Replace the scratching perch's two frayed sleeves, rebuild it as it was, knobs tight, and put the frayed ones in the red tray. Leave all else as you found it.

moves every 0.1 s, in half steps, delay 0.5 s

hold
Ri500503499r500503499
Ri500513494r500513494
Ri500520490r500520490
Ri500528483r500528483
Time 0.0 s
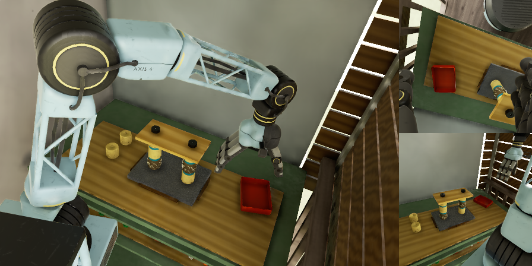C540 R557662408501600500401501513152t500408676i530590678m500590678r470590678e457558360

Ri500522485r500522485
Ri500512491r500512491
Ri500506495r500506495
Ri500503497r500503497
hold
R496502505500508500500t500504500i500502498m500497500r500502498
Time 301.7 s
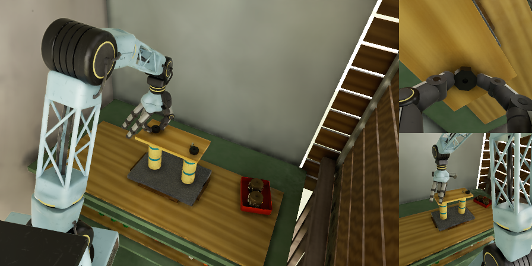C540 R478701493500600500405500469028t500473675i530618663m500524677r470618663e446578396

R499498498499588498500i500492505r500492505
R499498498499588498500i500492505r500492505
R499498498500590500500i500494503r500493504
R499498498500590500500
R497498500500588500500
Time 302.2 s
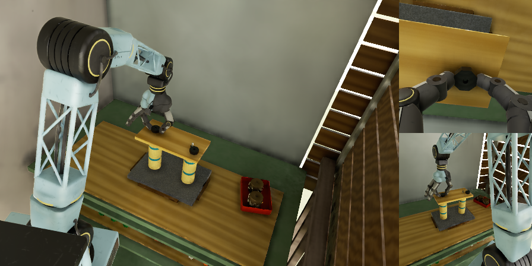C540 R479701493500600500411500546028t500473675i530606671m500524677r470606670e443578397

R497498500499588498500i500498501
R497498500499588498500
R497498500500590500500
R497498500500590500500
R498498501498588501500
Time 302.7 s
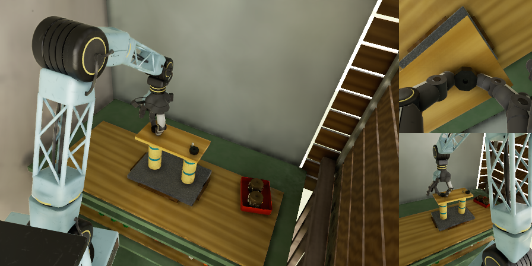C540 R479701493500600500470500595028t500473675i530598675m500524677r470597676e441578398

R497498502498588501500
R497498502500588500500
R497498502500590500500
R497498502500590500500
R497498502498588501500
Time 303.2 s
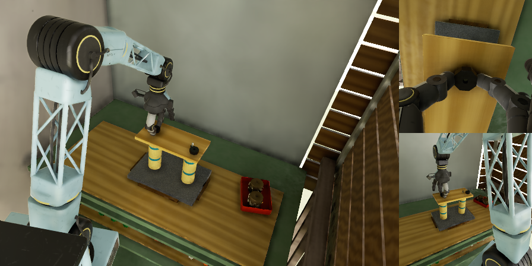C540 R479701493500600500547500588028t500473675i530596676m500524677r470597676e438578399

R497498502500588500500
R498498504500588500500
R500498503500590500500
R500498503498592501500
R500498503500592500500
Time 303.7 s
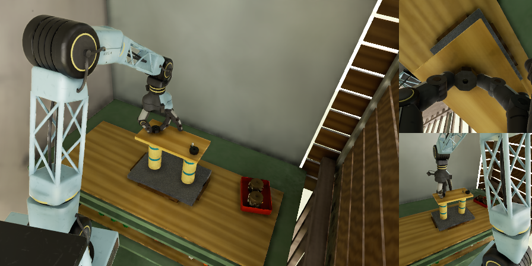C540 R479701492500600500596500529028t500473675i530596676m500524678r470597676e435578400

R500498503500592500500
R500498503500592500500
R500498503500592500500
R500498503500592500500
R501498502500594500500
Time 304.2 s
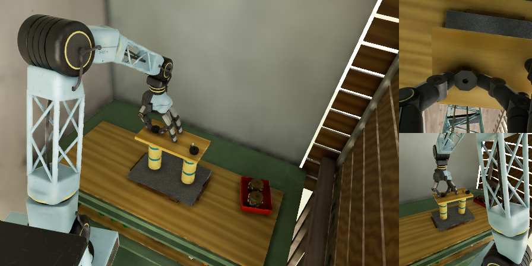C540 R478701492500600500588500452028t500473675i530596676m500524677r470597676e432578401

R501498502500594500500
R501498502500590500500
R501498502500562500500
R501498502500528500500
hold
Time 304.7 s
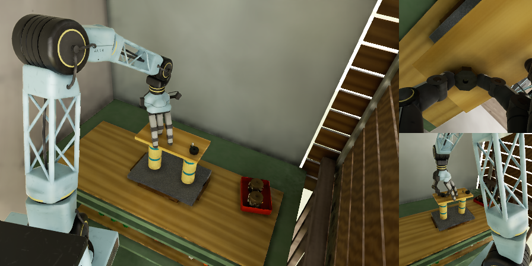C540 R478702492500600500524500403028t500473675i530596676m500524678r470597676e429579403

hold
R501498502502496499500t500522492i500499500m500466485
R501498502502494499500t500509497m500485495
R501498502500492500500t500499500i500501500m500499500
R501498502500490500500i500501500m500501500
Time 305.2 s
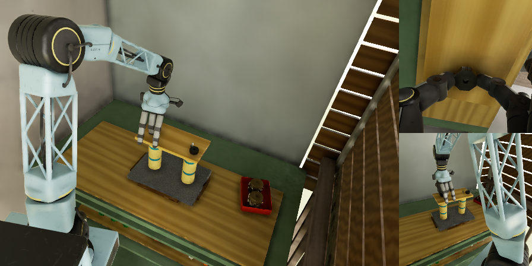C540 R478702493500600500479500402028t500473675i530596676m500525678r470597676e427579404

R502498499500490500500t500499500
R502498499500486500500t500499500
R500500500500460500500t500498500m500500499
R500500500501428502500t500494500i500506497m500505500r500507497
R500500500501410502500t500491500i500516491m500509500r500516491
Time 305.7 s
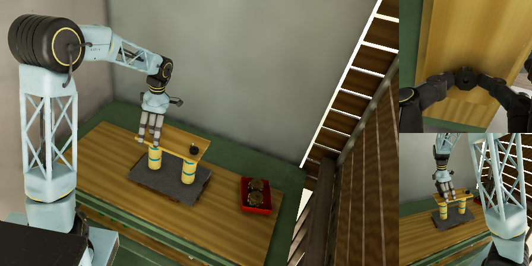C540 R478701493500600500484500401032t500472675i530596676m500527678r470597676e427579404

R502500499500406500500t500493500i500521487m500510500r500515491
R500500500502408499500i500519487m500505500r500510493
R500498500503408500500m500501500r500513490
R500498500501408502500i500508493r500509493
R500500500500406500500r500509492
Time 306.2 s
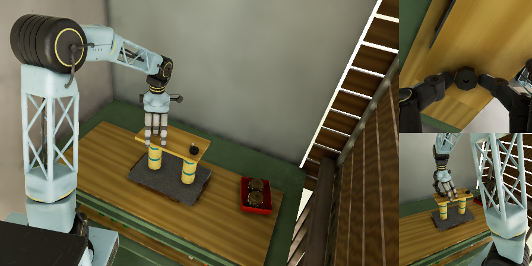C540 R478701493500600500528500404042t500466676i530602673m500532678r470604672e429579403

R500500500500408500500i500504497m500499500
R499500498500408500500i500504496r500504496
R500500500500410500500i500503497r500503497
R500500500500410500500r500503497
R500498500501412502500
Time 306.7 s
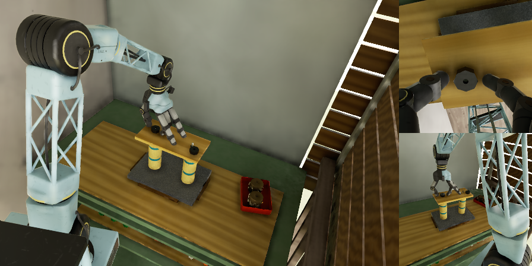C540 R478701493500600500589500455051t500462676i530621660m500536678r470621660e433578401

R502498499501412502500r500503497
R502500499500412500500r500503497
R500500500500412500500r500503497
R498500501500412500500r500503497
R500498500501412502500
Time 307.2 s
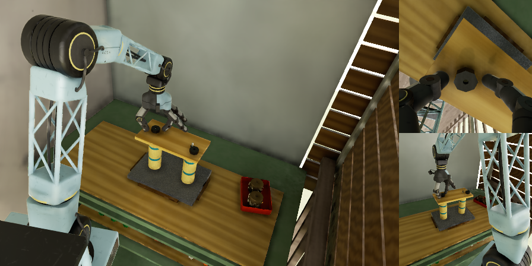C540 R478701493500600500594500533050t500462676i530624657m500536678r470619662e436578400

R500500500500410500500r500505496
R502500499500410500500
R500500500500412500500r500505496
R500498500501412502500r500505496
R500498500501412502500r500504496
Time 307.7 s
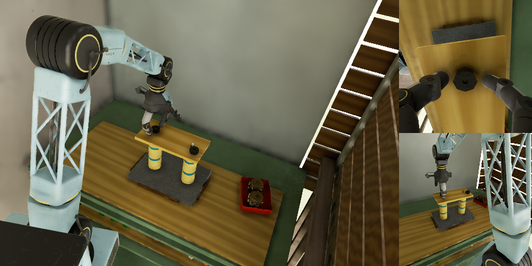C540 R478701493500600500543500590050t500462676i530624657m500536678r470616665e438578399

R502500499500412500500
R500500500500412500500r500504496
R500500500500410500500
R500500500500410500500
R500500500500412500500
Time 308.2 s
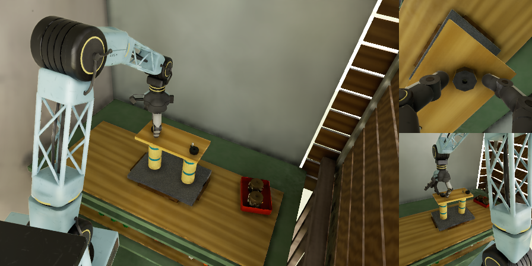C540 R478701493500600500466500594050t500462676i530624657m500536678r470622660e441577397

R500500500500412500500
R500500500501412502500
R500500500501412502500
R500500500500412500500
R500500500500412500500r500505496
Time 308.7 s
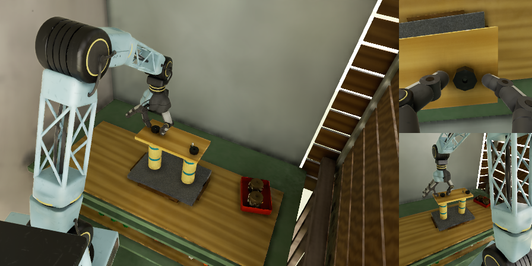C540 R478701493500600500409500542050t500462676i530624657m500536678r470621660e444578397

R500498500500412500500
R500498500500428500500t500503500m500497500r500503497
R500500500t500506500m500493500
R500500500500494500500t500510500m500490500
R502500499500508500500t500511500m500489500
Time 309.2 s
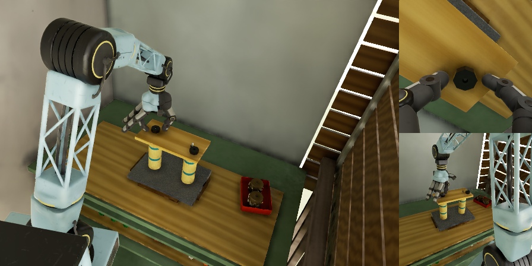C540 R478701493500600500406500466050t500462676i530624657m500536678r470622659e446578396

R500500500500508500500t500512500m500489500
R500500500500508500500t500501500m500497499r500499501
R500500500500522500500t500509496i500496504m500483493r500495504
R499502498500554500500t500518492i500493506m500469486r500493506
R500500500500578500500t500524489i500493506m500462481r500493506
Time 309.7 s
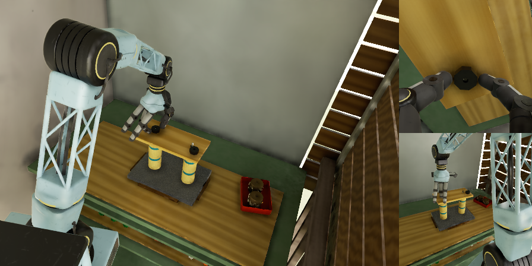C540 R478701493500600500421500439033t500470676i530624657m500527678r470625657e448578395

R500498500500588500500i500492506m500463482r500492506
R500498500500588500500t500525490i500492506m500461482r500492506
R500498500500590500500i500492506r500492506
R500498500500590500500i500492505r500492505
R500498500499590498500i500492505r500492505
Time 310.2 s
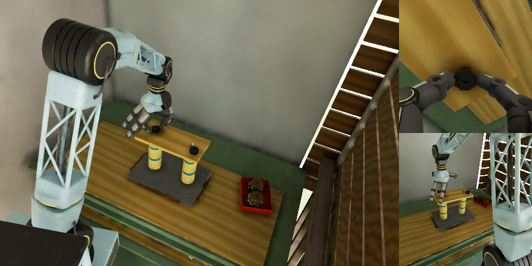C540 R478701493500600500405500469028t500473675i530619662m500525677r470619662e446578396

R498498501499588498500i500493504r500492505
R500498500500588500500i500492504r500492505
R500498500500588500500
R499498498499588498500i500494503m500462482
R498498501499590498500i500494503
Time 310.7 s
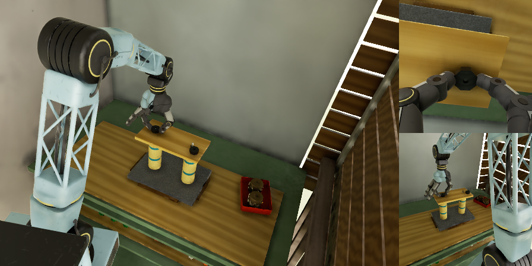C540 R479701493500600500411500546028t500473675i530607670m500525677r470607670e444578397

R498498501500590500500
R500498500500588500500
R498498501500588500500
R498498501499590498500
R498498501500590500500
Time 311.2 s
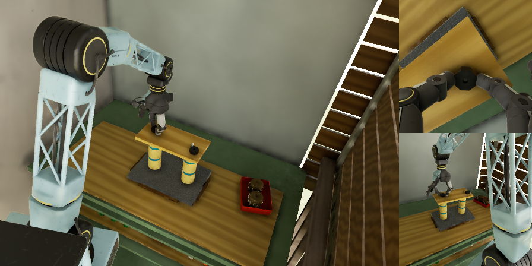C540 R479701493500600500470500595028t500473675i530598675m500524677r470599675e441578398

R498498501500588500500
R498498501500588500500
R498498501498590501500
R498498501498590501500
R498498501500590500500
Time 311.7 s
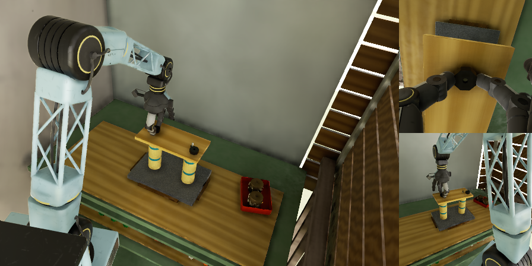C540 R479701493500600500547500588028t500473675i530595676m500524677r470599675e439578398

R498498501499590498500
R498498501500590500500
R498500501498590501500e482502509
R498498501500592500500
R500498503500594500500
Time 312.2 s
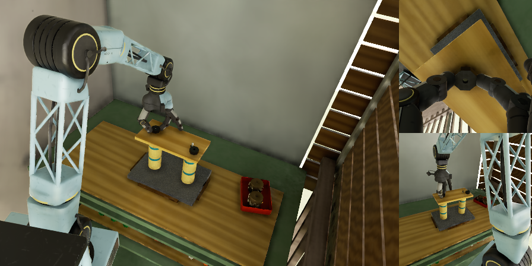C540 R479701493500600500596500530028t500473675i530595676m500524677r470599675e436578399

R500498503500594500500
R500500503498594501500
R500500503500596500500
R501498502500596500500
R501498502500590500500
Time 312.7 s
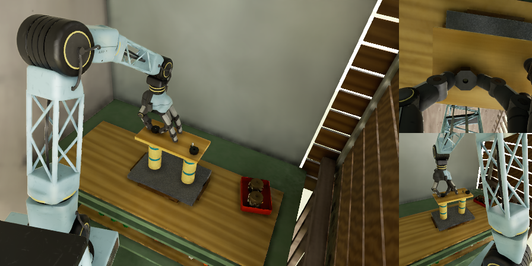C540 R478701492501600500588500453028t500473675i530595676m500525677r470599675e432578401

R500500503500568500500
R500500500500494500500
hold
hold
hold
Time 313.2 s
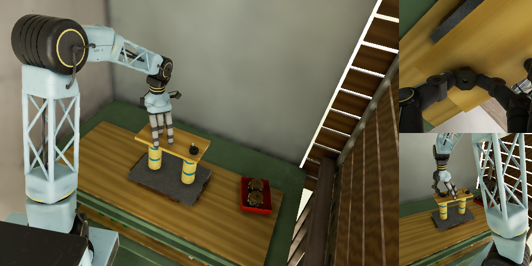C540 R478701493500600500528500404028t500473675i530595676m500525678r470599675e428579403

hold
R500500500500496500500
R500500500501492502500t500519493m500470488
Rt500507498m500489497
Rt500499500m500500501
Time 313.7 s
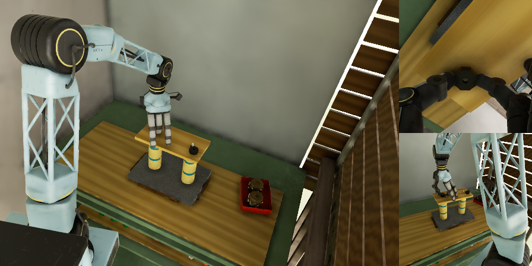C540 R478701493501600500531499405028t500473675i530595676m500525677r470599675e429579403

Rm500501500
Rt500499500
Rm500500499
Rt500497500m500502500
Rt500493500i500510495m500507500r500508495
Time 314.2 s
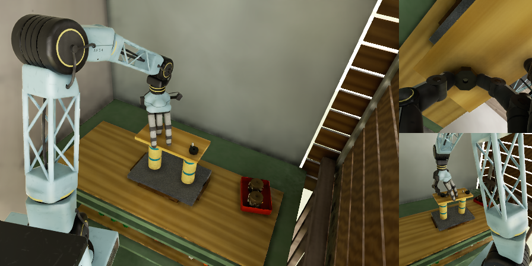C540 R478701493500600500533500406032t500471675i530595676m500527678r470599675e429579403

Rt500488500i500517491m500512500r500514491
Rt500492500i500519489m500509500r500515490
Ri500516489m500504500r500516489
Ri500512491r500513490
R502498499500498500500i500510492r500509493
R506490495502490499500
R514480489502478499500i500503497r500504496
R521476484500454500500r500502498
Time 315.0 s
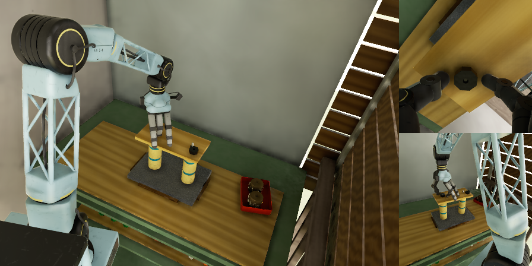C540 R478701493500600500534500406053t500461676i530612667m500537678r470612666e429579403

R525480483500432500500i500501498r500502498
R525486483500418500500i500504496r500503497
R524488482500416500500
R522492483500416500500i500505496
R524494485500416500500i500505496
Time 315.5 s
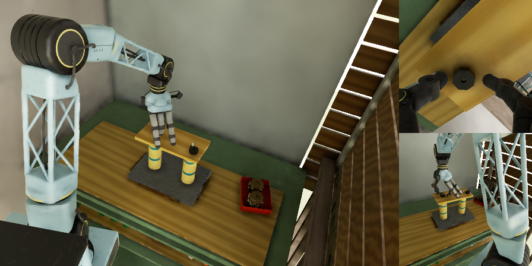C540 R480699491500600501544500410053t500461676i530623659m500537678r470623659e430578400

R524492485500416500500i500503497
R524492485500416500500r500504496
R524492485500416500500
R522494483500416500500i500503497
R522494483501416502500
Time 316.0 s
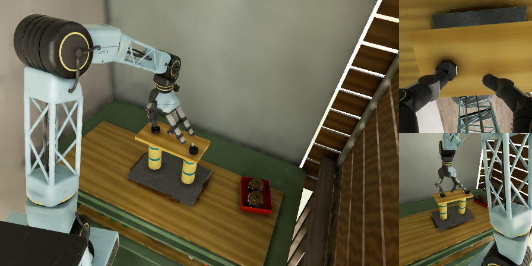C540 R486696487500600500592500461053t500461676i530623658m500537678r470622659e434576396

R521496484500416500500
R524496485500416500500
R524494485500416500500
R524494485500416500500
R524496485502416499500
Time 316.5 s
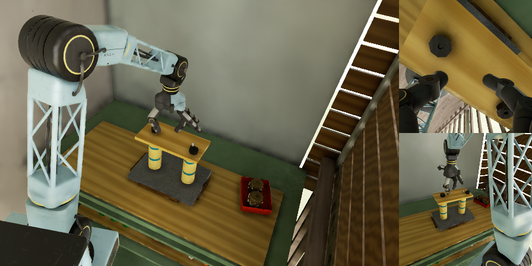C540 R492694483500600500594500534053t500461676i530622659m500537678r470622659e438576393

R524496485500416500500
R522496483500416500500
R524496485500416500500
R522496483500416500500
R524496485500418500500
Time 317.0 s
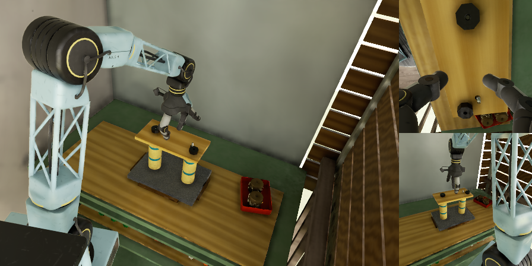C540 R498693479500600500546500589053t500461676i530622659m500537678r470622659e440575391

R524498485500418500500
R524498485500420500500
R521498484500420500500
R521498484500420500500
R522498483502420499500
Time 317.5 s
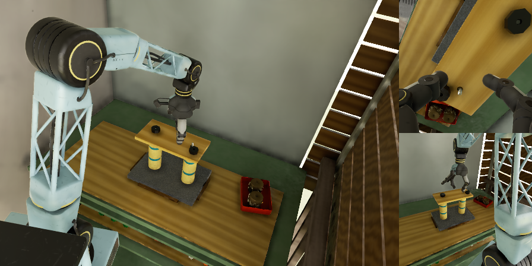C540 R504692475500600500473500596053t500461676i530622659m500537678r470622659e443575389

R524500485503420500500
R524500485501420502500
R525502483500420500500
R528502481500422500500
R527506479500438500500
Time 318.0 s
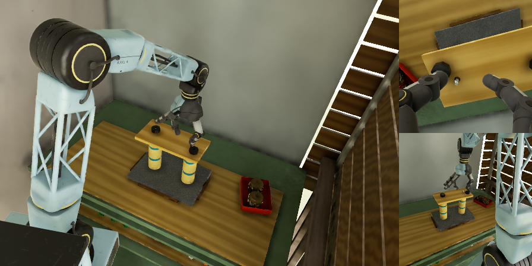C540 R510691471500600500416500555053t500461676i530622659m500537678r470622659e445575387

R525510483500460500500
R516510491500480500500
R506504495
hold
hold
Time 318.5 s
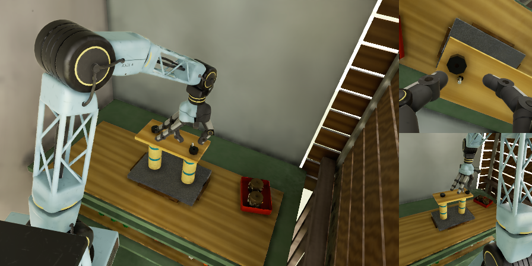C540 R516691466499600500401499488053t500461676i530622659m500537678r470622659e448575386

hold
R498508501500492497500
R498518504500484497500
R498528504500482500500
R500534503500488500500
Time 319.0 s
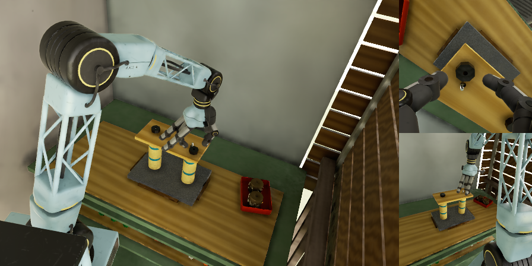C540 R519693465499600500403499475053t500461676i530622659m500537678r470622659e449576386

R501534502500494500500
R500526500
R500514500
hold
hold
Rt500501500i500502498m500498500r500503498
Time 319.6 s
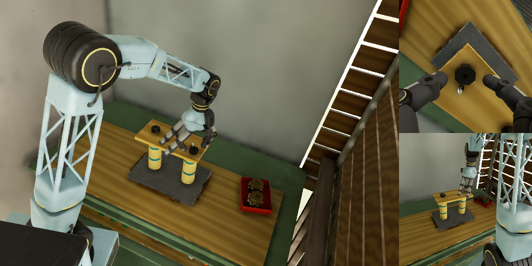C540 R519699465500600500406500465053t500461676i530622659m500537678r470622659e451577388

Rt500505500m500495500
Rt500508500m500492500
Rt500511500i500503497m500490500
Rt500511500m500489500
Rt500511500m500488500
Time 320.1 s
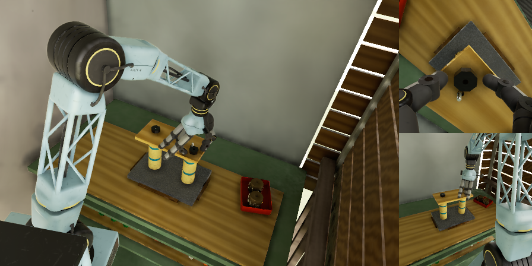C540 R519702465500600500406500465053t500461676i530622659m500537678r470623659e451577389

Rt500501500m500498499
Rt500504498i500501499m500490496r500496504
Rt500510496i500497502m500482493r500493506
Rt500513495i500494505m500479492r500493506
R500498500t500515495i500493505m500479492r500492506
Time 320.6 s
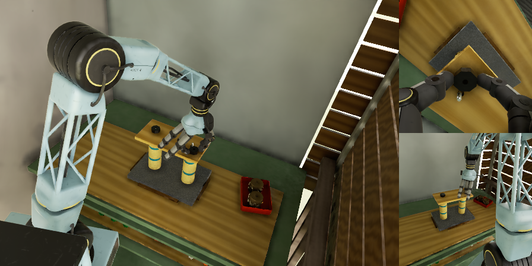C540 R519702465500600500406500465031t500472676i530621660m500526679r470625657e451577389

R500488500i500495504r500492506
R500476503i500496503r500492506
R498466511i500494504r500492505
R495466524i500497502r500492505
R495476536r500492505
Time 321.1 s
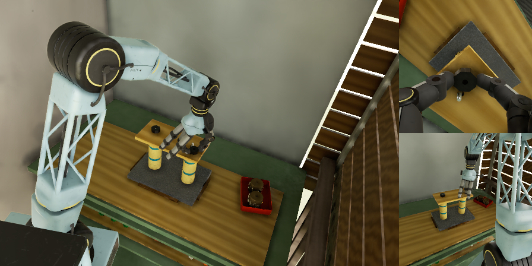C540 R519702465500600500406500465029t500472675i530614666m500525677r470617663e451577389

R494488545i500499501r500492505
R495506539
R497514525
R500512510i500501499r500499500
hold
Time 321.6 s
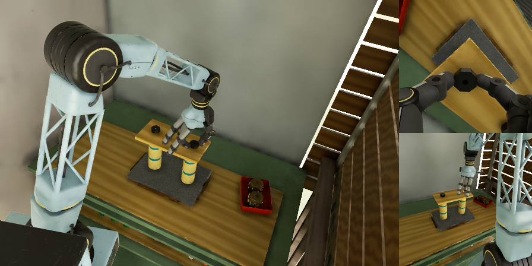C540 R518695470500600500406500465029t500472675i530608670m500525677r470605671e451577389

Ri500501499
Ri500497502r500498501
R499502498
R499504498
R500506497
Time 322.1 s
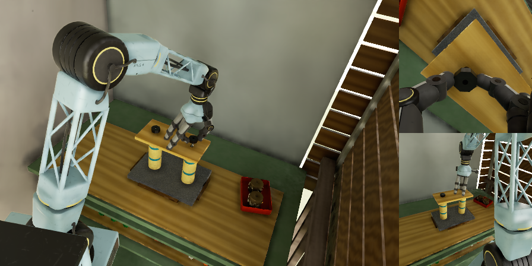C540 R517696475500600500406500465029t500472675i530607671m500525677r470599675e452578393

R500506497i500500499r500498500
R500506497
R499506498i500499500r500498500
R500508500i500495503
R500508500i500493503
R500510500
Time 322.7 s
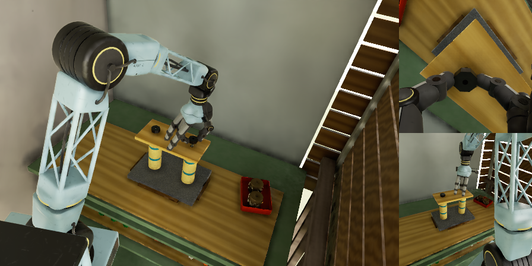C540 R517697475500600500406500465029t500472675i530604673m500525677r470597676e453578393

R500508500
R500508500i500497501
hold
hold
hold
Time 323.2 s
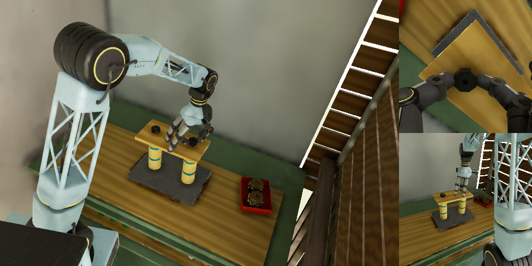C540 R517699475500600500406500465029t500472675i530598675m500525677r470594676e453578394

R499500498500534500500
R499500498500570500500
R499500498500590500500
R502500499500592500500
R500500500500592500500
